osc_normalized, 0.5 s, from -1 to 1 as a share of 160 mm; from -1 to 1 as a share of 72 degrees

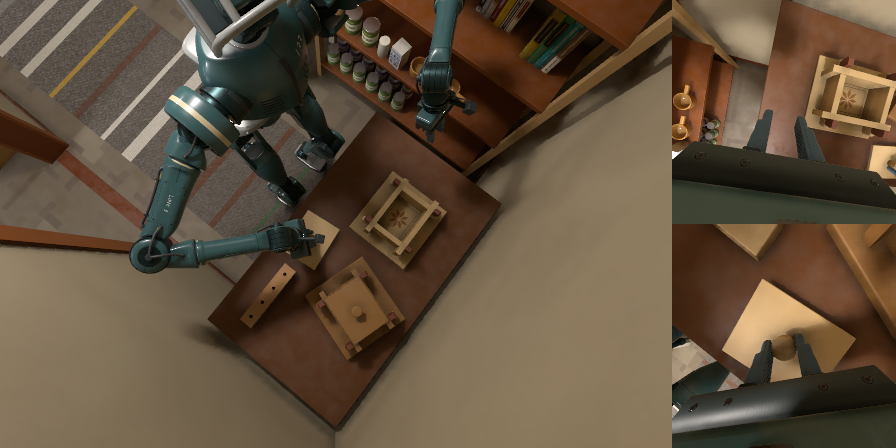R 382 -259 41, 21 27 -94, 78 -63 -1, 31. L 488 183 217, 34 -4 -94, 0 -100 4, 32. Base. Camera 503 -287 1152, -8 10 -99, 78 62 0

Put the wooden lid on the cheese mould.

[0.125, 0.152, 0.563, -0.005, -0.002, -0.008, 0.99, 0.000, 0.000, 0.000, 0.000, 0.000, 0.000, 0.42, 0.000, 0.000, 0.000]
